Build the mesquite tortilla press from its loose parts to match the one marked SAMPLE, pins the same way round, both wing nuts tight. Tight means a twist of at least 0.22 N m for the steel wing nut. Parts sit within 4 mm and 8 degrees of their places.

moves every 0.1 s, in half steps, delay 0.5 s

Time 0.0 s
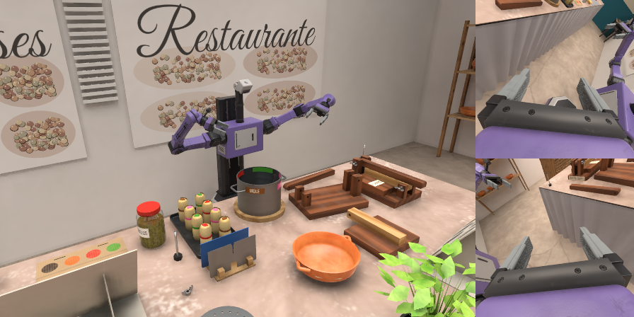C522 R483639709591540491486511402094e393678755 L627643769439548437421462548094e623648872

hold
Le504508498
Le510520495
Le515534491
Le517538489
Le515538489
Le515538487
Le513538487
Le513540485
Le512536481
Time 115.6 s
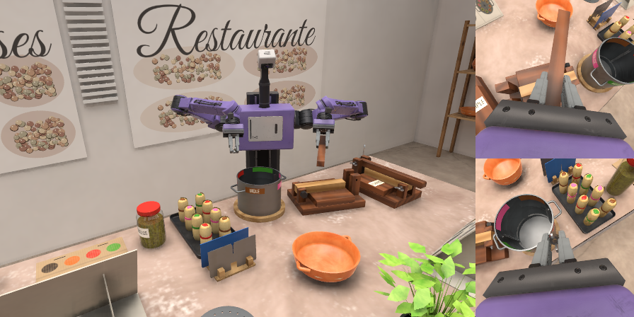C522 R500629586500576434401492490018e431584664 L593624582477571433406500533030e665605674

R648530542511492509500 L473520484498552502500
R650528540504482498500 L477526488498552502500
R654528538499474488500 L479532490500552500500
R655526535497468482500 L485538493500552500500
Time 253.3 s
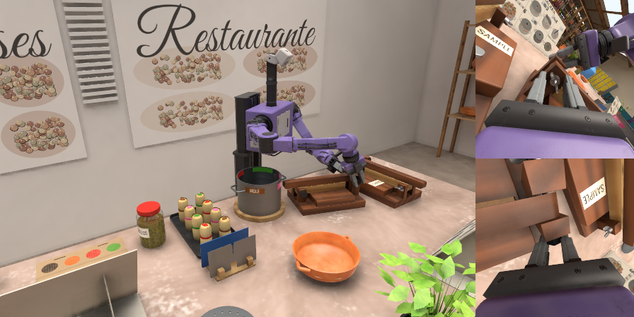C522 R636665570537593507591462520027e535619587 L630662596521500402421440483017e620677732

L500500500529500363500
L500500500530500357500
L502500500530500353500
L502500500532500353500
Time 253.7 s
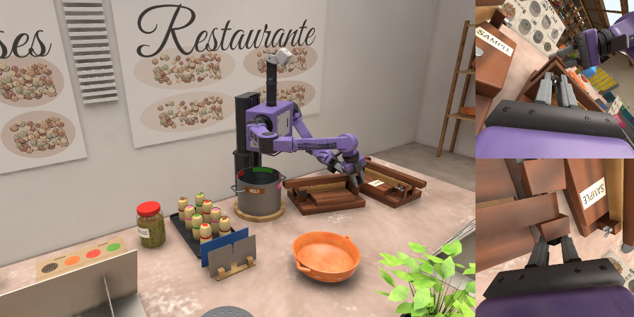C522 R636665570537593507591462520027e535619587 L630662596521500402416448482017e623676732

L502500500532502353500e555412487
L502500500532500353500
L502500500530500353500
L502500500530500353500
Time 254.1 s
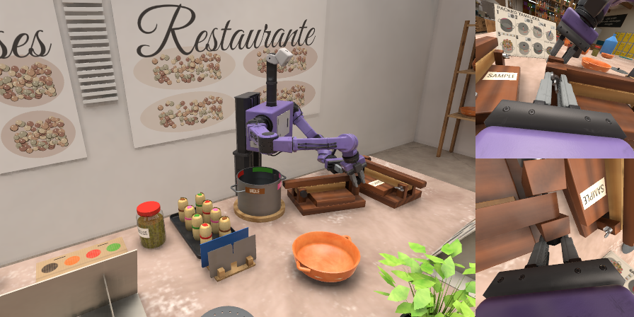C522 R636665570537593507591462520027e535619587 L630662596521500402404517479017e633666732

L502500500532500353500
L502500500532500353500
L502500500532500353500e508400469
L502500500532500353500
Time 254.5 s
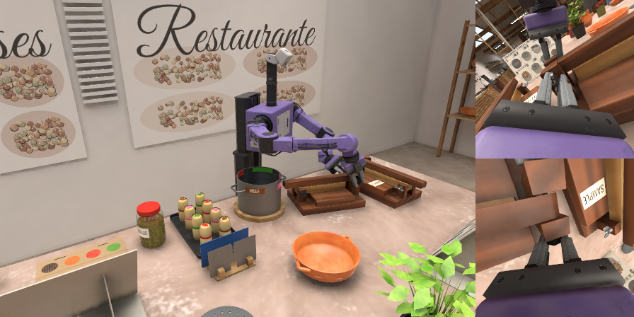C522 R636665570537593507591462520027e535619587 L630662596521500402436576486017e640656731

L502500500531500361500
L502498500522500396500
L502498500512500445535
L502498500497500514500
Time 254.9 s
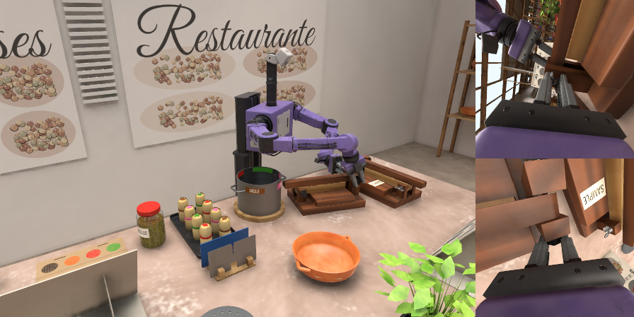C522 R636665570537593507591463520027e535619587 L630662596520500402507600501017e644641727

L502498498484500576500
L502500498475500616500e511578531
L502500498471500637500
L502500500470500645500e499602534
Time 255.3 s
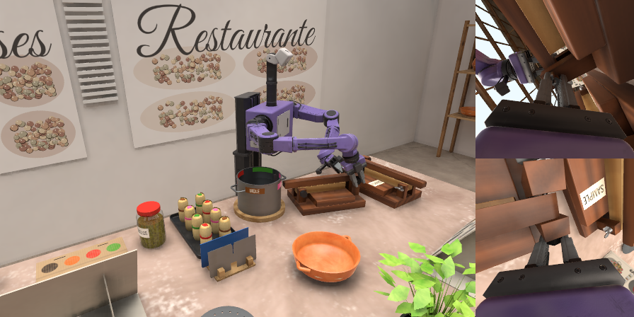C522 R636665570537593507591462520027e535619587 L630662596520500402571569515017e643627722

L500500500470500647500
L502500502470500647500
L502500502470500647500
L502502502470500647500e464602525
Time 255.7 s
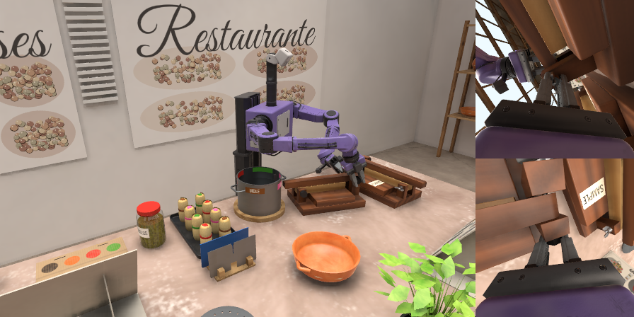C522 R636665570537593507591463520027e535619587 L630662596520500402549587510031e644634724

L502500502468498647500
L502500500468498647500
L502500500468498647500
L502500500470500645500
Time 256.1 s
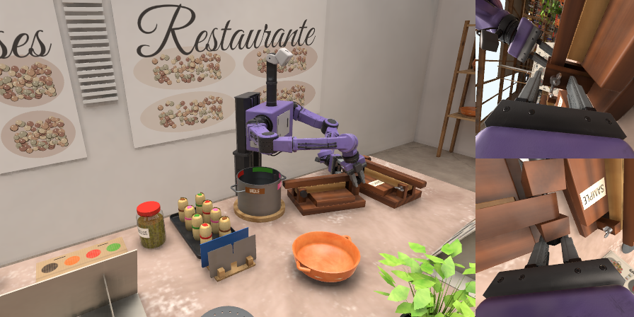C522 R636665570537593507591463520027e535619587 L630662596520500402484599497052e643645728

L500500500470500645500
L500500502470500645500
L500500502469498639500
L502500502476498604500
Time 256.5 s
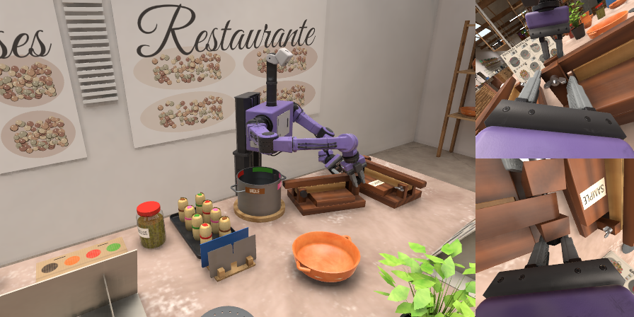C522 R636665570537593507591463520027e535619587 L630662596520500402415550483052e635663732

hold
L502500500494500529500
L500500500499500510460
L500500498500500502460
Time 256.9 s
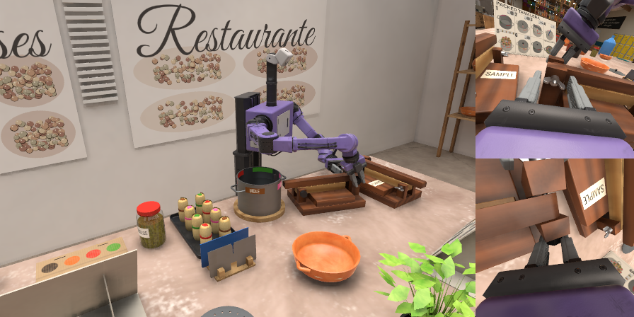C522 R636665570537593507591463520027e535619587 L630662596520501402405474481052e626673732

L500500500500500500462
hold
hold
hold
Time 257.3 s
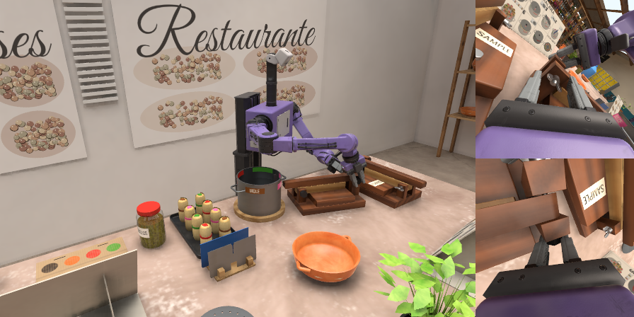C522 R636665570537593507591463520027e535619587 L630662596520500402421441483051e621676732

hold
L498502498509500457500
L498502498517500414500
L498502498526500377500
L500502498531500361500
L500502498532500355500
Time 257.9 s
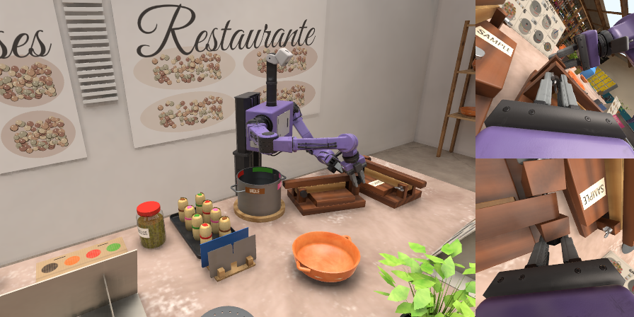C522 R636665570537593507591463520027e535619587 L630662596520500402421440483017e621676732

L500502498532502351500e568422492
L502502498532502351500
L502502498530502353500
R500500500500500500500 L500500500493498535500
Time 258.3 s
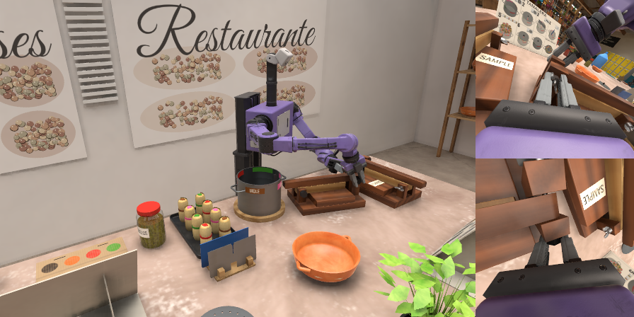C522 R636665570537593507591462520027e535619587 L630662596521500402405478480017e625673732

hold
hold
L500500500
hold
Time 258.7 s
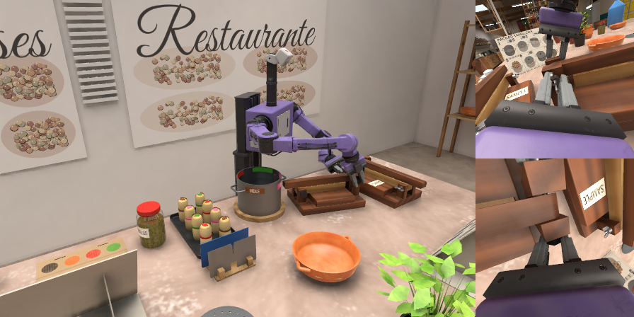C522 R636665570537593507591462520027e535619587 L630662596520500402421558484018e638660731

L500500500498500504500
L500500500503500488500
L500500500506500475500
L500500500508500469500
